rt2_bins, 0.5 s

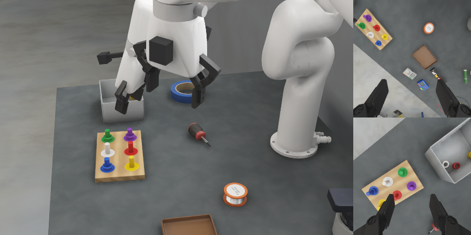R 502 -342 136, 24 -12 -96, -43 -90 0, 68. L 386 -42 321, 1 -6 -100, -84 53 -4, 89. Camera 389 684 711, -1 -85 -52, -100 1 1

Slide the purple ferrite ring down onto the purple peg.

0 125 130 149 129 129 128 26 128 128 128 128 128 128 0
